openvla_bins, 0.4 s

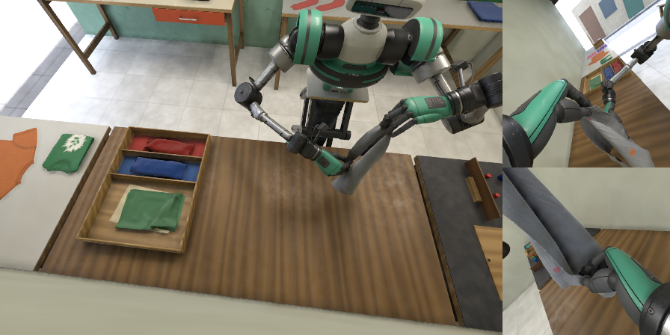R 366 -21 848, 82 -6 57, 36 82 -44, 0, tips 16 42 125, 23 51 126, 4 48 126, -13 47 122, -28 49 109. L 392 -123 645, -36 41 84, 93 13 34, 0, tips 13 -43 125, 21 -53 126, 9 -53 128, -12 -47 122, -27 -49 110. Base. Camera 962, 1 -48 -88

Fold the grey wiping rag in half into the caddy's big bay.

128 128 128 128 128 128 0 128 128 128 128 128 128 128 128 128 128 128 128 128 128 128 128 128 128 128 128 128 0 128 128 128 128 128 128 128 128 128 128 128 128 128 128 128 128 128 128
